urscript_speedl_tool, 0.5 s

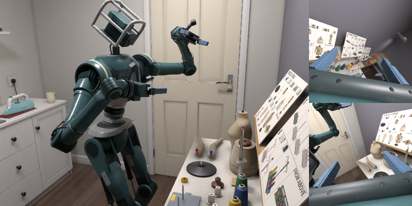R -13 209 1015, 67 16 72, 73 4 -68, 110. L 209 25 1302, 39 13 -91, -81 -43 -40, 110. Base. Camera 1437, -1 26 97, 100 2 0

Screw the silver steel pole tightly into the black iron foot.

speedl(in_tool([0.000, 0.000, 0.000, 0.00, 0.00, 0.00]), a=5) # right
rq_move(0) # right
speedl(in_tool([0.000, 0.000, 0.000, 0.00, 0.00, 0.00]), a=5) # left
rq_move(0) # left
set_base([0.206, -0.105, 0.239])
